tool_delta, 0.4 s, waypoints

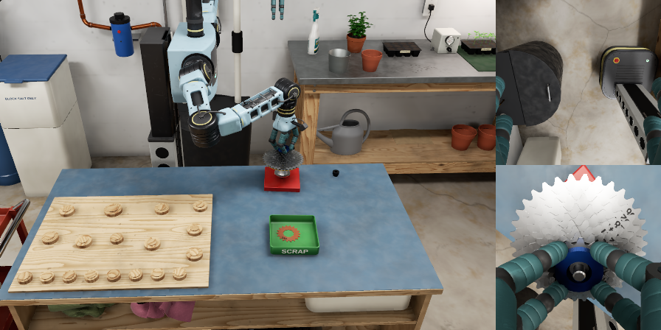R 130 875 1374, 0 100 0, -69 0 -73, 16, tips 19 -16 131, 19 17 131, -19 18 130, -19 -17 130. L 137 633 2153, 0 100 0, -1 0 -100, 112, tips 19 66 131, 19 -66 131, -19 -66 131, -19 66 131. Base. Camera 1031, 0 57 82, 100 0 0

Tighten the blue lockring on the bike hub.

R499501499500500475503t500498500i500502500m500503500r500498500 L500500500500500500500 B500500500
